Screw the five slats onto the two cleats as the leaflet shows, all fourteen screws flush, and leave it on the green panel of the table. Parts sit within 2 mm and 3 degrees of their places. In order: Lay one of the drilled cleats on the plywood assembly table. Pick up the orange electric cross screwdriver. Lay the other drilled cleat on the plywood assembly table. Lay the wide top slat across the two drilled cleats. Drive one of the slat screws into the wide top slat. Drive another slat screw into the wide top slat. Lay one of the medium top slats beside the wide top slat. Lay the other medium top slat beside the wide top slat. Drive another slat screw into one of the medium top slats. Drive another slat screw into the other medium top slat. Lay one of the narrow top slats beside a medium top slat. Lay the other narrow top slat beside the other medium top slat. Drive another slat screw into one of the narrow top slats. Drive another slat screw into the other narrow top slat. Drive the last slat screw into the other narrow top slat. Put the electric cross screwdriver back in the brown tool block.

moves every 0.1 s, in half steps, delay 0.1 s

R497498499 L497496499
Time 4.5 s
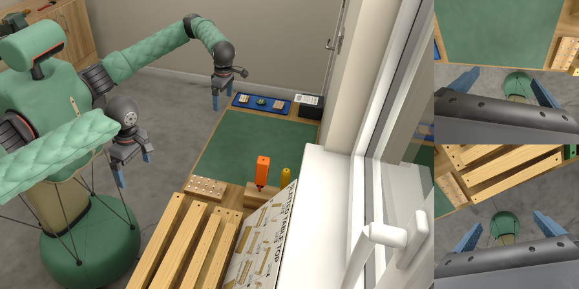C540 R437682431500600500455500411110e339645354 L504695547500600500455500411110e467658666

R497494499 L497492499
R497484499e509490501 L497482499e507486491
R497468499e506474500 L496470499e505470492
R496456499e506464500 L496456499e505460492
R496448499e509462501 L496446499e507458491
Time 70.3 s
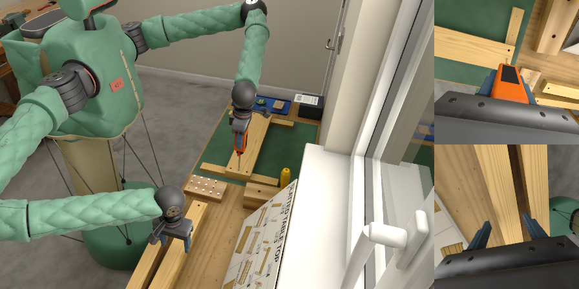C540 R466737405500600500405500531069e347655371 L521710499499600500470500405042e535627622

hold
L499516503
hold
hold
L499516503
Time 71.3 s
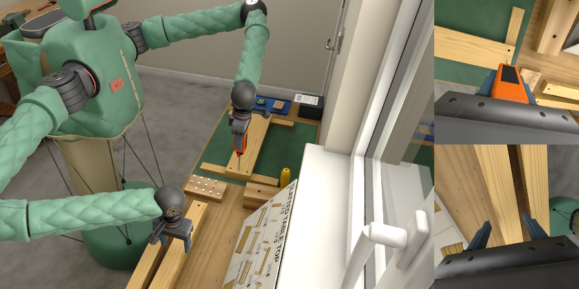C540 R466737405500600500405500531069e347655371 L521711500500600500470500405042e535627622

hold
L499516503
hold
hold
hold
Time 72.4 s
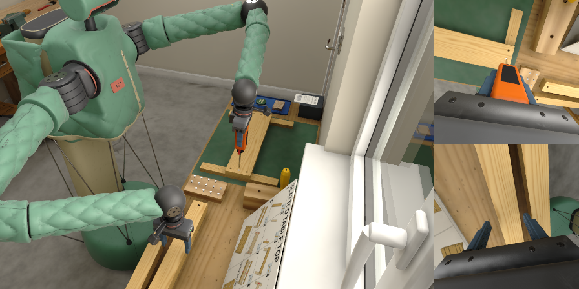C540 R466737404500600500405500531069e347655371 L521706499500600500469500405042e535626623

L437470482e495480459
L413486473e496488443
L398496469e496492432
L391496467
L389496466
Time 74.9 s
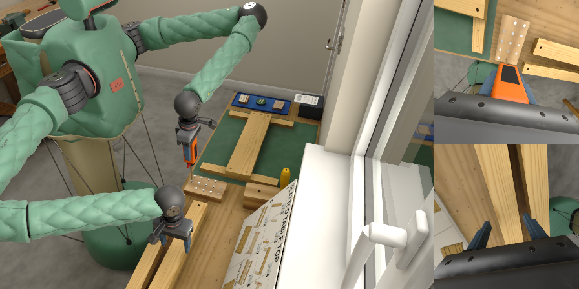C540 R466737405500600500405500531069e347655371 L474711484500600499469499405042e531622592

hold
L498504501
L498498501
L497494503
L497486503
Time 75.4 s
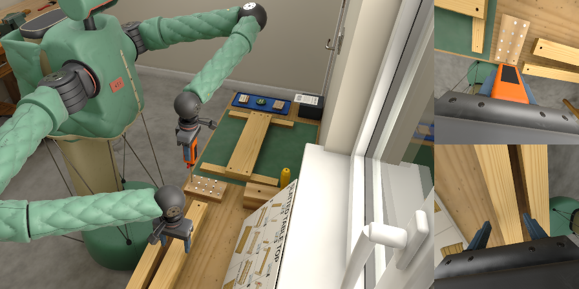C540 R466737405500600500405500531069e347655371 L474711484500600500469500405042e531622592

L497476503
L499466503
L499458503
L499454503e493480499
L500454504
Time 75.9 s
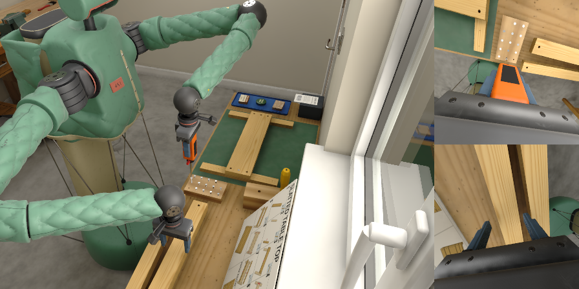C540 R466737405500600500405500531069e347655371 L474706484500600500469500405042e531620593

L505450511
L514448522
L529462546
L544480570e510498577
L556490587
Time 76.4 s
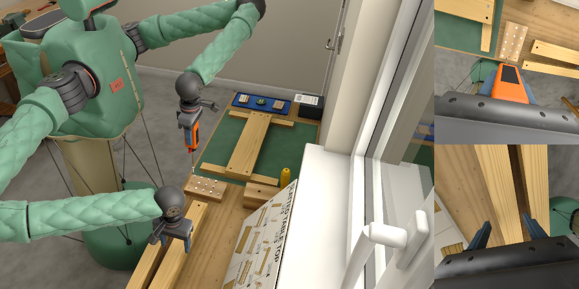C540 R466737404500600500405500531069e347655371 L477695489500600500469500405042e530614601

L561494593
L560496591
L560496590e500514598
L560496589e494510599
L560496589
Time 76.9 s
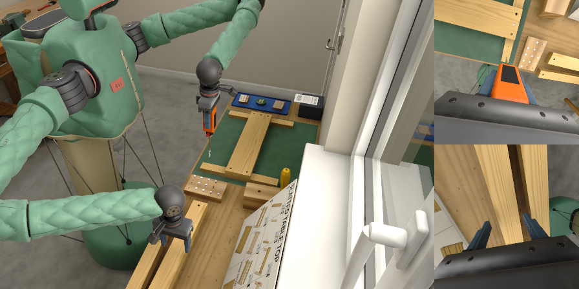C540 R466737405500600500405500531069e347655371 L493694512500600499469499405042e532616630

L560496591
L561496593
L561496593e479520595
L560496591e475518592
L560494591e472520589
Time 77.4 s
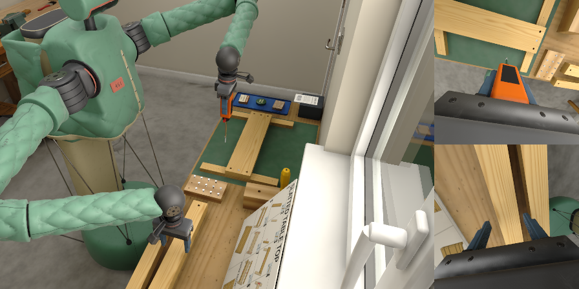C540 R466737405500600500405500531069e347655371 L509694535499600499469499405042e528620659

L560496590e470522586
L562496591e467522583
L560496591e466526576
L560496591e464524575
L560496591e463522569
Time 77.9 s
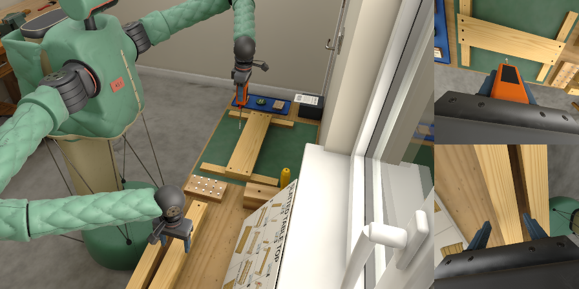C540 R466737405500600500405500531069e347655371 L526694559500600499469499405042e518626685

L560496591e463524565
L560494591e462520558
L562496591
L559496588
L554498583
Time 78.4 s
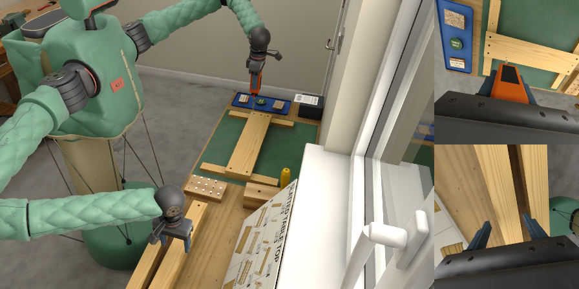C540 R466737405500600500405500531069e346655371 L542694582499600499469499405042e507631704

L544500570
L530510548e489508514
L516518526
L507512510
hold
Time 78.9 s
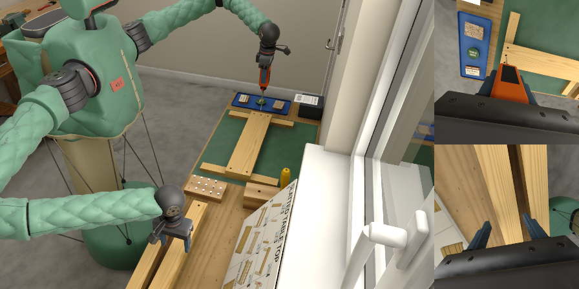C540 R466737405500600500405500531069e347655371 L553697597500600500469499405042e500635713

hold
hold
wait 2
L498496501
L497496499
hold
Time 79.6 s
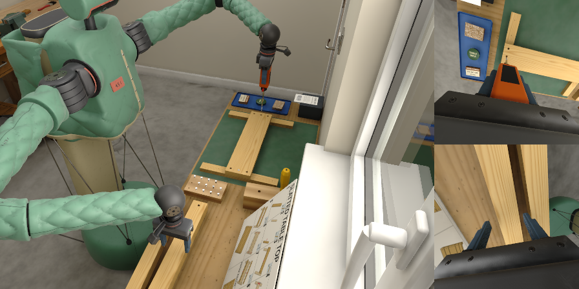C540 R466737405500600500405500531069e347655371 L553698598500600500469500405042e500636713

L496496502
hold
L499498503
L499508503
L499520503
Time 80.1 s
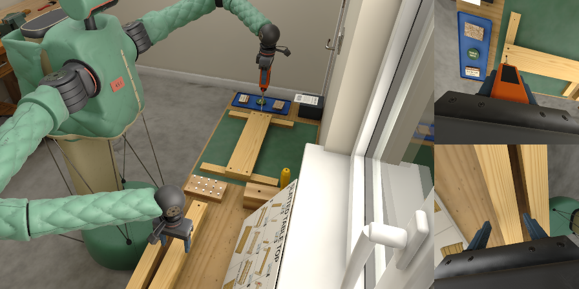C540 R466737405500600500405500531069e347655371 L553699597500600500469500405042e500636713

L499524503
L499522503
L499520503
L499518503
L498516501
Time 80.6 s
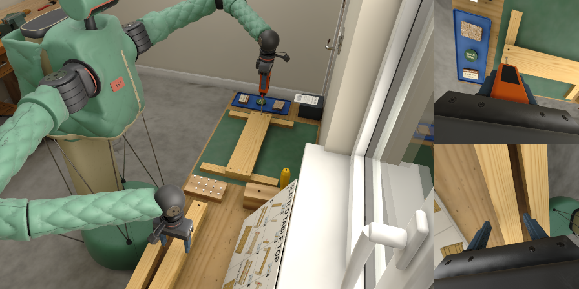C540 R466737405500600500405500531069e347655371 L553705598500600500469500405042e500638713

L498514501
L499510503
L497506503
L497502503
hold
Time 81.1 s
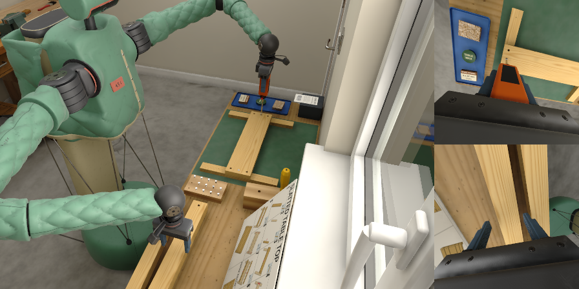C540 R466737405500600500405500531069e347655371 L553708598500600499469499405042e501640713

hold
hold
L499506503
L499512503
L499514503
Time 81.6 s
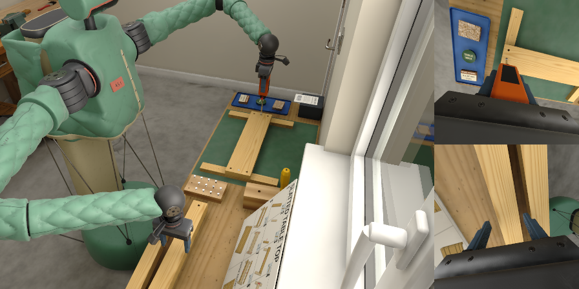C540 R466737405500600500405500531069e347655371 L553708598500600499469499405042e501640713

L499516503
L499518503
hold
hold
L497518503
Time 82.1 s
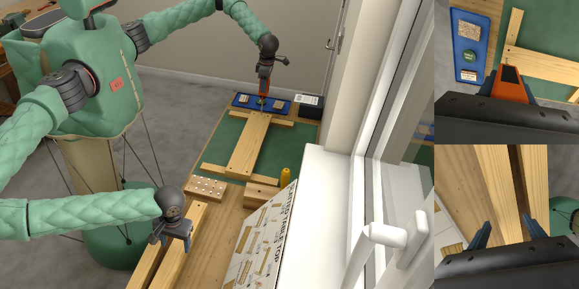C540 R466737405500600500405500531069e347655371 L553709597500600500470500405042e501640712

L497518503
hold
hold
hold
L499516503
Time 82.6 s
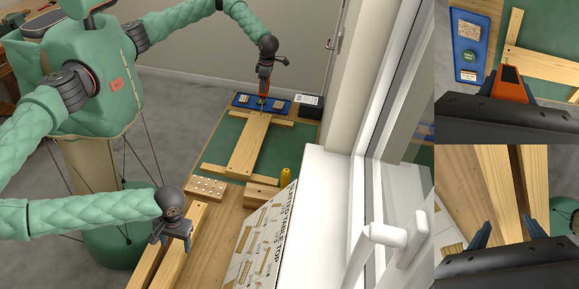C540 R466737405500600500405500531069e347655371 L553709598500600500470500405042e501640712

L499518503
hold
L497516503
L497516503
hold
